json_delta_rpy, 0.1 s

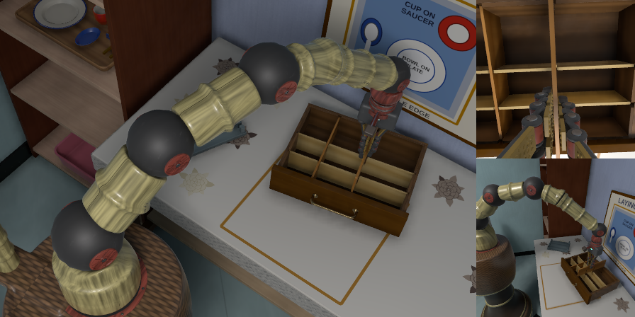R 698 -347 153, 0 0 -100, 7 -100 0, 4. Base. Camera -356 -478 1471, 53 25 -81, 46 -88 3

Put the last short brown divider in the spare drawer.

{"arm": {"position": {"x": 0.0, "y": -0.2, "z": -3.5}, "grip": 0.00}}
